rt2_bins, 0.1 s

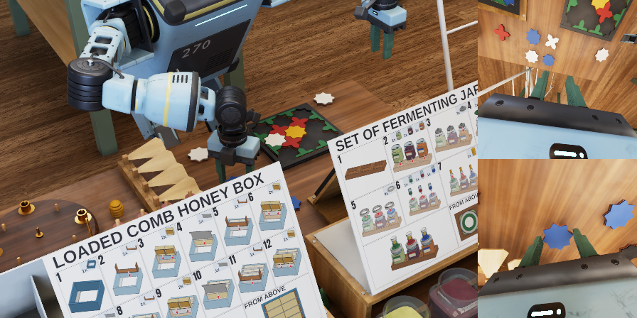R 531 -242 49, 0 -1 -100, 86 51 -1, 59. L 563 193 241, 1 1 -100, -99 13 0, 34. Base. Camera 1609 -983 1132, -65 45 -62, 61 79 -6

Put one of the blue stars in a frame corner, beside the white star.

0 125 146 129 128 129 130 124 128 128 128 128 128 128 176 128 128 128
